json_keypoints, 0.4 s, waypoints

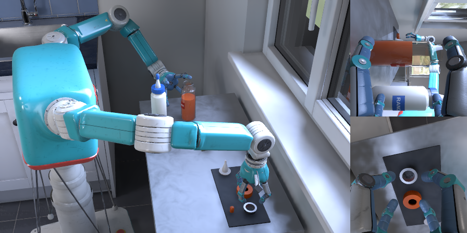R 522 -557 85, 1 0 -100, -38 93 0, 58, tips 0 -36 123, 35 0 123, 0 35 123, -35 0 123. L 507 63 97, 13 -99 0, 71 9 69, 126, tips 0 73 123, 73 0 123, 0 -73 123, -73 0 123. Base. Camera 35 -1300 968, 26 78 -57, 94 -33 -2
{"right": {"points": [520.6, -557.0, 204.8, 536.8, -592.8, 84.9, 507.4, -520.8, 84.7], "thumb": [0.0, -36.1, 123.1], "index": [35.1, 0.0, 123.3], "middle": [0.0, 35.1, 123.2], "ring": [-35.2, 0.0, 123.2]}, "left": {"points": [491.8, 182.1, 97.0, 559.1, 69.9, 148.1, 454.8, 56.3, 46.6], "thumb": [0.0, 72.7, 123.1], "index": [72.8, 0.0, 123.1], "middle": [0.0, -72.8, 123.1], "ring": [-72.8, 0.0, 123.1]}, "base": [0.0, 0.0, 0.000]}

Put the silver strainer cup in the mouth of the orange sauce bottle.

{"right": {"points": [522.0, -556.0, 172.5, 538.2, -591.9, 52.7, 508.7, -519.8, 52.4], "index": [35.5, 0.0, 123.3], "middle": [0.0, 35.5, 123.3], "ring": [-35.5, 0.0, 123.3]}, "left": {"points": [491.7, 182.0, 97.0, 559.0, 69.7, 148.0, 454.8, 56.3, 46.5]}, "base": [-0.2, 0.0, 0.000]}
